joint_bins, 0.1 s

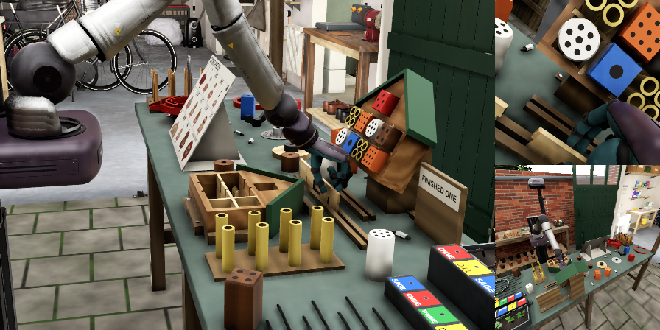R joints -12 59 1 87 47 -11 -39, 682 120 57, 10 0 -100, 100 0 10, 18, tips 15 30 124, 23 63 125, 6 63 125, -10 40 66, -21 39 59. Torso joints 784. Base. Camera 158 -1192 561, 23 92 -31, 97 -23 2

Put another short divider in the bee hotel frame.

128 128 128 128 128 128 128 46 128 128 128 128 128 128 128 128 128 128 128 128 128 128 128 128 128 128 128
